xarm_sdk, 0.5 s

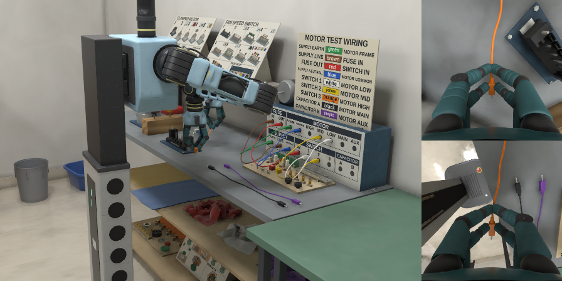R 225 -6 908, 0 0 -100, 97 -24 0, 0, tips 18 -3 131, 19 7 132, -19 11 131, -19 -11 130. L 436 254 906, 1 0 -100, -71 70 -1, 0, tips 19 4 131, 19 -6 132, -19 -10 131, -19 11 131. Base. Camera -537 -1624 1437, 44 86 -27, 89 -45 1
right.set_servo_cartesian([224.9, -6.3, 908.1, -180.0, 0.0, 76.1])
right.set_gripper_position(0)
right.move_thumb(18.1, -2.5, 131.2)
right.move_index(18.6, 6.6, 131.8)
right.move_middle(-18.6, 10.8, 130.7)
right.move_ring(-18.6, -10.5, 130.4)
left.set_servo_cartesian([435.9, 253.7, 905.9, -179.6, 0.4, -134.5])
left.set_gripper_position(0)
left.move_thumb(18.6, 3.6, 131.1)
left.move_index(18.6, -5.9, 131.6)
left.move_middle(-18.6, -10.5, 130.6)
left.move_ring(-18.6, 10.8, 130.6)
base.move(0.0, 0.0, 0.0)

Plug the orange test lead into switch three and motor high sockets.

right.set_servo_cartesian([315.4, -54.8, 957.9, -180.0, 0.1, 115.7])
right.set_gripper_position(4)
right.move_thumb(18.3, 24.5, 112.6)
right.move_index(18.6, -32.0, 101.1)
right.move_middle(-18.6, -26.0, 104.0)
right.move_ring(-18.6, 25.7, 104.8)
left.set_servo_cartesian([443.7, 169.2, 958.2, -180.0, 0.1, -152.2])
left.set_gripper_position(2)
left.move_thumb(18.6, -23.3, 112.8)
left.move_index(18.6, 33.2, 101.1)
left.move_middle(-18.6, 26.2, 104.7)
left.move_ring(-18.6, -25.9, 104.6)
